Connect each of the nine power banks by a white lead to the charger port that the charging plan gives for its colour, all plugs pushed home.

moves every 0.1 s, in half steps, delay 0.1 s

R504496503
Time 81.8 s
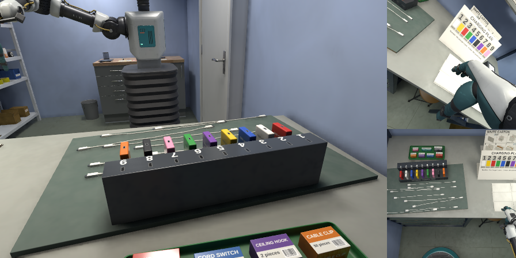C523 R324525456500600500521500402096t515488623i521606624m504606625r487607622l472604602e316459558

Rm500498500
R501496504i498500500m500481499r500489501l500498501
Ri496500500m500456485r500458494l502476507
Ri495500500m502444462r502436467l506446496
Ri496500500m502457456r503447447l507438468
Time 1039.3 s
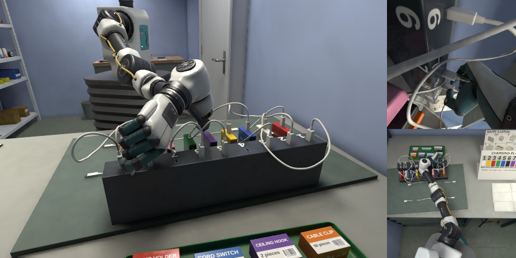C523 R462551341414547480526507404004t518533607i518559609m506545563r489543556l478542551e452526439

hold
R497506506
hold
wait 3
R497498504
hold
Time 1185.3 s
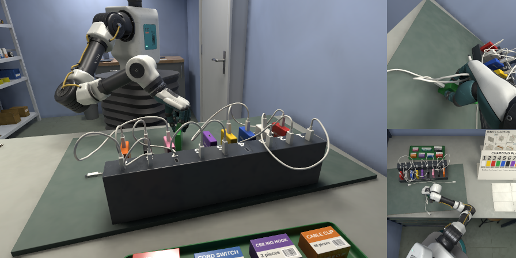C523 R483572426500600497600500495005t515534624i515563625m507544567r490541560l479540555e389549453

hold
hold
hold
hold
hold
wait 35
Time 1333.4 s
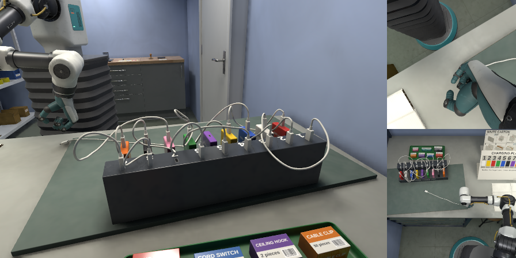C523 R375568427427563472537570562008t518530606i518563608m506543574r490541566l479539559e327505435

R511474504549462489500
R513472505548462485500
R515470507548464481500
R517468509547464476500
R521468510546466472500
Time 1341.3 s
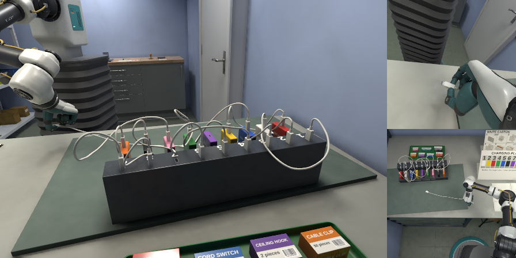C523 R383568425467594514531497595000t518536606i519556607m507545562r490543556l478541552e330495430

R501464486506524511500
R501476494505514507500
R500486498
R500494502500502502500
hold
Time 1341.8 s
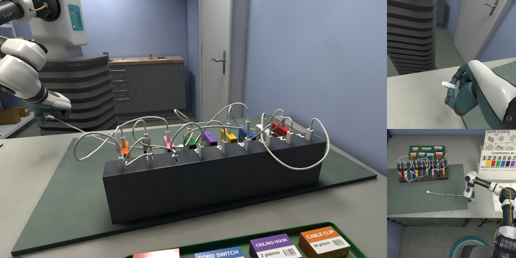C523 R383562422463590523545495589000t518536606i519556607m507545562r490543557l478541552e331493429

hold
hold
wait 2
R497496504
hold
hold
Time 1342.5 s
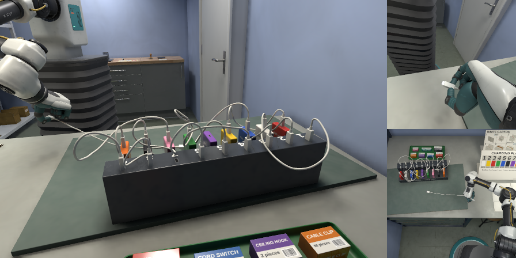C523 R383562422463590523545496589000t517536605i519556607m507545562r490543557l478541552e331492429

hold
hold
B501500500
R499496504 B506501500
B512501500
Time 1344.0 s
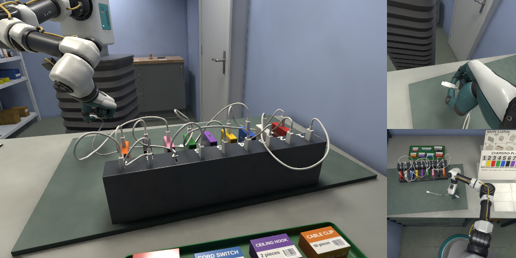C523 R423562421463590523545496589000t517536605i519556608m507545562r490543557l478541552e371492428

B553506500
B552505499
B550505499
B548505500
B546505500
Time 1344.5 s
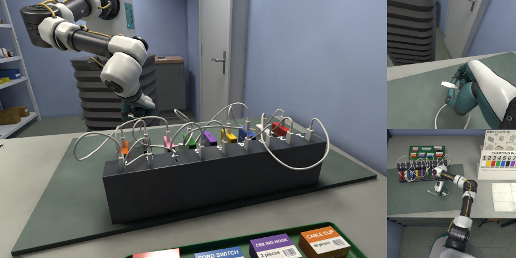C523 R451562420463590523546496589000t517536605i519556608m507545562r490543557l478541552e400492427

B542504500
R497496504 B539504500
B535504500
B529503500
B524502500
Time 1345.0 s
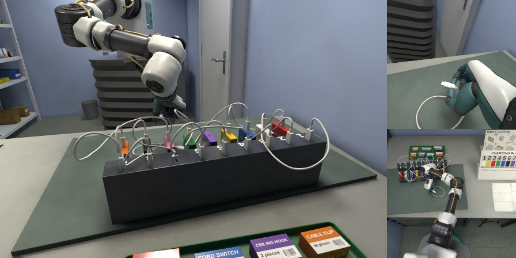C523 R472562419463590523546496589000t517536605i519556608m507545562r490543557l478541552e420492426

B518502500
B512502499
hold
hold
hold
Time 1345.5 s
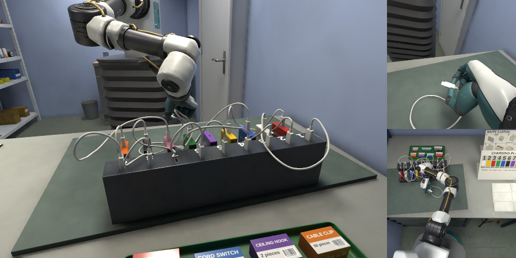C523 R477562419463590523546496589000t517536605i519556608m507545562r490543556l478541552e425492426

hold
hold
hold
R506494499495508507500t505522486r500501499l500501499
R511490496487516516500
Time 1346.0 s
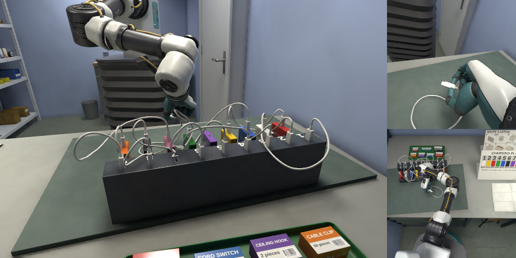C523 R477562419462590523547498588000t517536605i519556608m507545562r490543556l478541551e425492426

R518484491481526523500
R524482490477534526500
R529480487474540528500
R533478486472544527500
R537474485473548525500
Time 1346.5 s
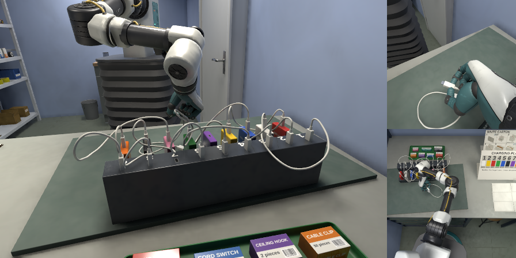C523 R483558415449584519568526568000t519536605i519556608m507545562r490544556l478542551e427492426

R539472487471552523500
R541472485472554519500
R539474485472554517500
R534480482468552516500
R522488480464548518500
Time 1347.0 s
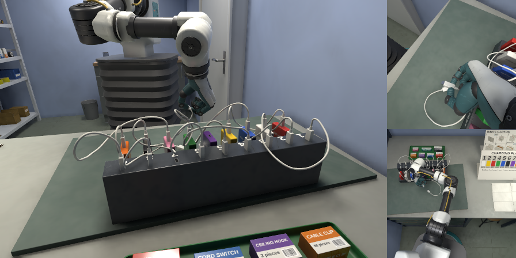C523 R493552410444579524583551523000t519536605i519556608m507545562r490544556l478542551e429491426

R510494478460544519500
R502500476456540518500
R499500473455538514500
R501496472451538509500
R505490474450538505500
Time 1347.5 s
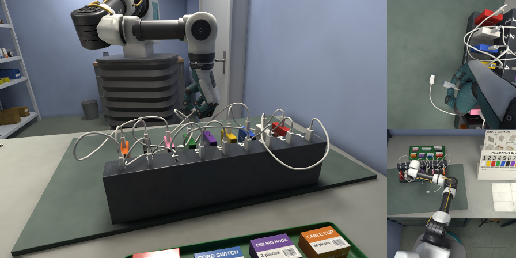C523 R494552403441579515574561473000t519536605i519556608m507545562r490544556l478542551e428494427

R506486477451538501500
R510478478452538493500
R512472480451538489500
R515466483452536483500
R515464485453536479500
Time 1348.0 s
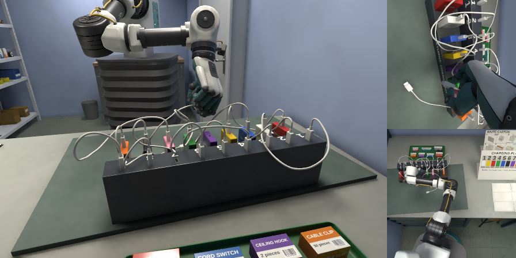C523 R497547396448586500560536429000t519536605i519556608m507545562r490544556l478542551e427500429

R515460476454536475500
R513462464458536476500
R508474436460540486500
R501494419467542500500
R502522435480532510500
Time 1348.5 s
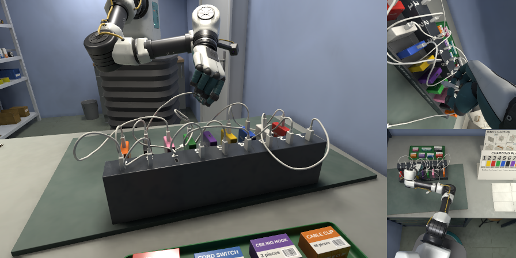C523 R500541383458589484534499406000t519536605i519556608m507545562r490544556l478542551e436515437

R503536462489520514500
R503538484
R501528494499502506500
hold
R498502502
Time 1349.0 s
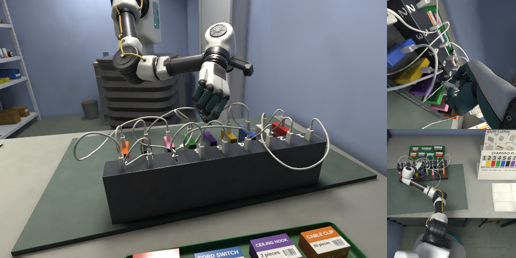C523 R500548377451585484526497403000t519536605i519556608m507545562r490544556l478542551e447522444

R498498502498500500500
hold
hold
R500496502499500506500
R502496502500500510500
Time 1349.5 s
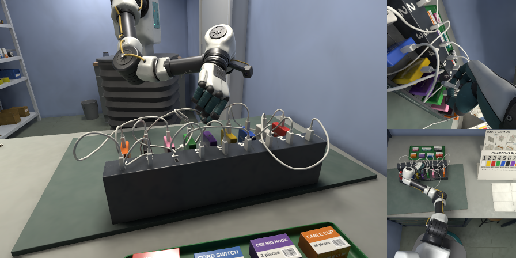C523 R500548377450585483526496403000t519536605i519556608m507545562r490544556l478542551e447523445

R504498503499500516500
R504498503496498520500
R501498504496498522500
R501496504496500520500
R501496504497500516500
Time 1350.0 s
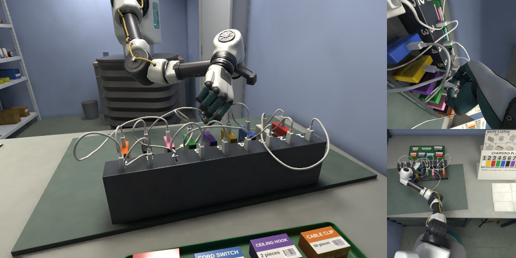C523 R500548377437575482526499404000t519536605i519556608m507545562r490544556l478542551e456525449

R501496504498500512500
hold
hold
hold
hold
R500498502499500508500
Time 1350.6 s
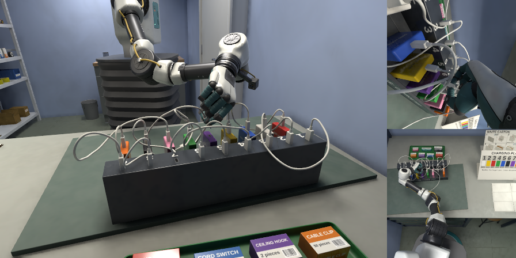C523 R501548377433572481527499404000t519536605i519556608m507545562r490544556l478542551e459525451

R502500502497500518500
R504500503496500520500
R504500503495500517500
hold
hold
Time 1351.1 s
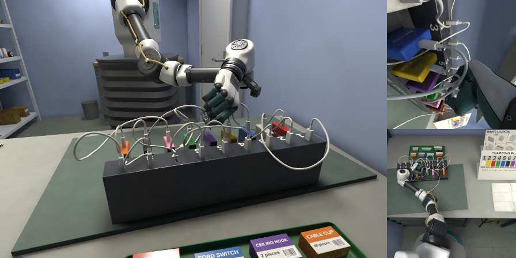C523 R501549377424562479526500404000t519536605i519556608m507545562r490544556l478542551e465525454

hold
hold
hold
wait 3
R500496502499500508500
R502496502495500513500
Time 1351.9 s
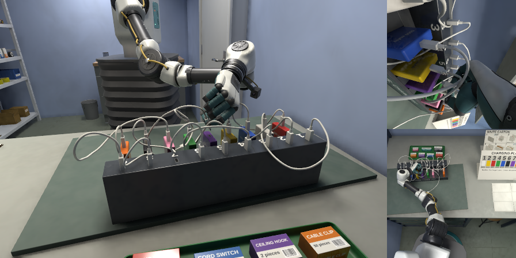C523 R501548377424562479526500404000t519536605i519556608m507545562r490544556l478542551e465525454

R505498505494500521500
R505500505493500525500
R507502507494500523500
R505502505494500519500t502522486i505478484
R501504504495500513500
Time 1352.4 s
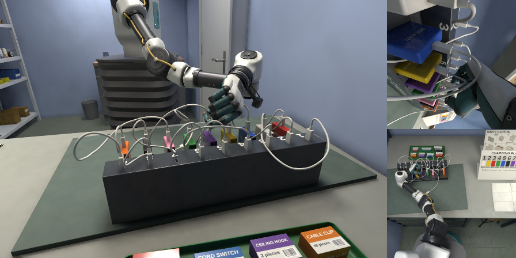C523 R502549377414546477526500403000t519536605i519556608m507545562r490544556l478542551e473523458

R498504502
hold
hold
R497498504
hold
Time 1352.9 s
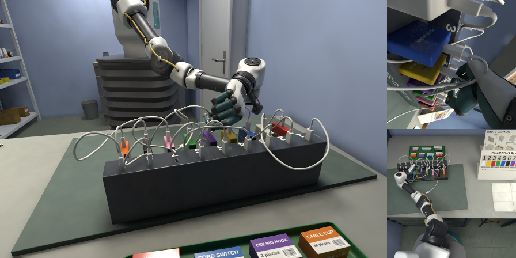C523 R502550377412542476526500403000t517536605i519556608m507545562r490544556l478542551e474523459

hold
hold
R497498504494502499500
R499498504491502496500
R499500504489500496500
R499500504489500496500
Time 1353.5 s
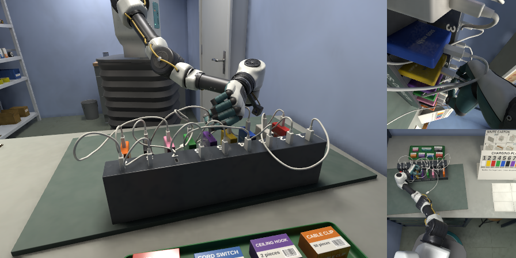C523 R502550378413542475525496403000t517536605i519556608m507545562r490544556l478542551e474524459

R497500504490500498500
hold
R498496502
hold
hold
hold
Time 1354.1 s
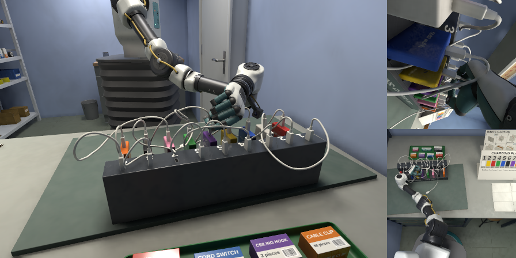C523 R502551377413542473526491404000t517536605i519556608m507545562r490544556l478542551e473524460

R498496502
R498498502
hold
R498500502
hold
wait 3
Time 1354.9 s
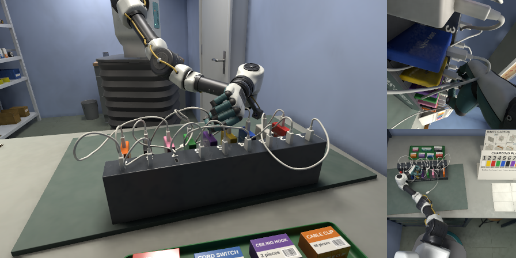C523 R502551377413542473526491404000t516537605i519556608m507545562r490544556l478542551e473524460

R497498504
R497500504
hold
R500500502
R500500502
hold
R497500504
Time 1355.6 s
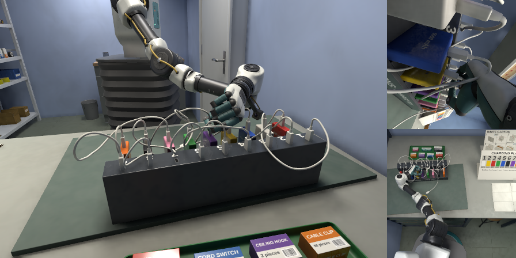C523 R503552377413542473526490404000t516537605i519556608m507545562r490544556l478542551e474524460

hold
hold
R497500504
R497502506496502499500
R497504507494502499500
R497506507492500499500
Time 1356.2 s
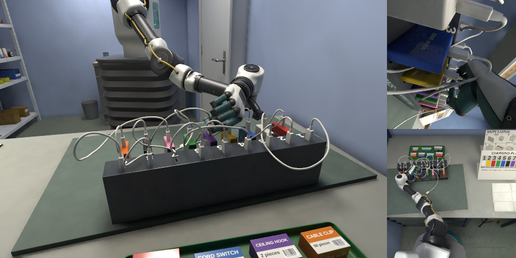C523 R502552377414542472525488404000t515537604i519556608m507545562r490544556l478542551e474524460

hold
R497506506498500500500
hold
hold
R499494504
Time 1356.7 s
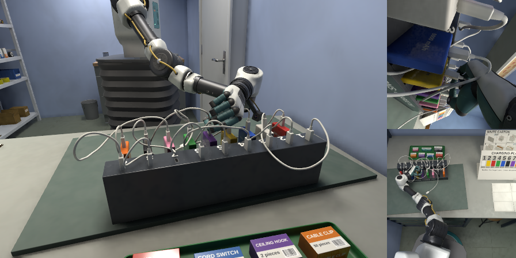C523 R502552377414542471525485404000t514537604i519556608m507545562r490544556l478542551e473525460

R499492506
R499492506506500503500
R499490504509500506500
hold
R499492504504500503500
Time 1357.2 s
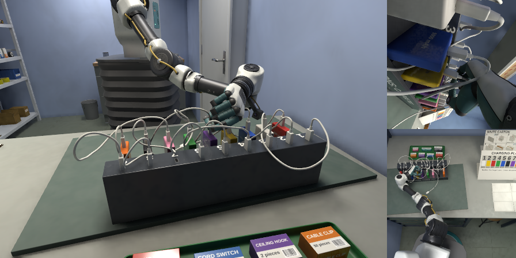C523 R503551378413542473525491404000t516537604i519556608m507545562r490544556l478542551e474524460

hold
hold
hold
R498496502494500497500
R498496500491498494500
R496498499489498494500
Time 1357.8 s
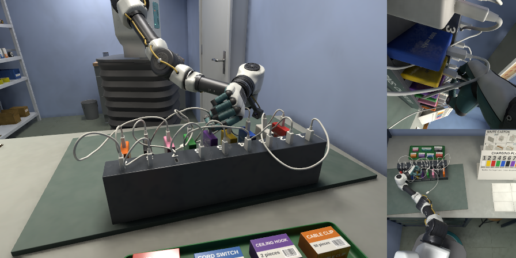C523 R503551378413542472525489404000t516537604i519556608m507545562r490544556l478542551e473525460

R496498499489500494500
R498498502491500494500
R498498502493500497500
hold
hold
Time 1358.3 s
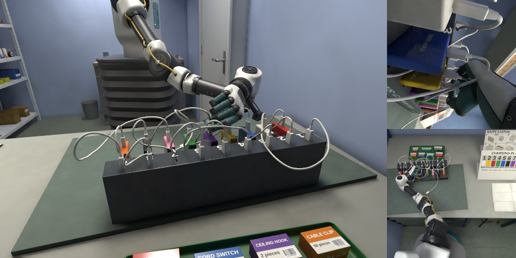C523 R502552377415543469525481405000t515537604i519556608m507545562r490544556l478542551e472526460

hold
hold
R497500504498500500500
hold
R499502504498500500500
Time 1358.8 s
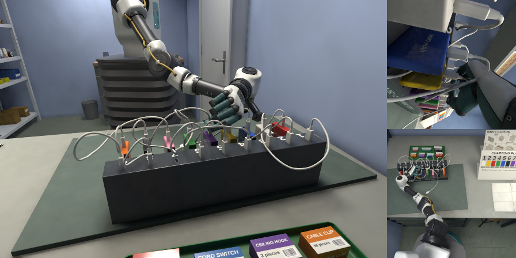C523 R502552377415543468525480405000t515537604i519556608m507545562r490544556l478542551e471526461

R500502502
hold
R497502504500500500500
hold
hold
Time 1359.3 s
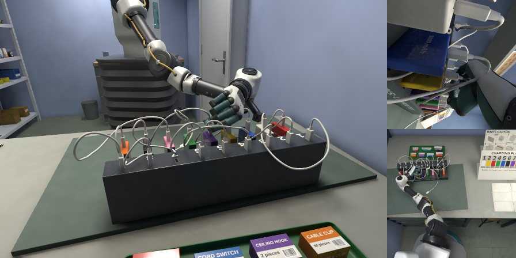C523 R503552377416543468525479406000t514537604i519556608m507545562r490544556l478542551e472526461

R498492502500500500500
R497486504
R495484503501500496500
R495484503504500491500
R495486503507500487500
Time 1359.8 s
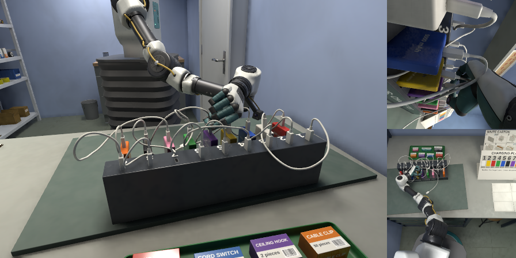C523 R502551377417546469525480405000t515537604i519556608m507545562r490544556l478542551e470527460

R495490505507500487500
R495492503
R498494502501500496500
hold
hold
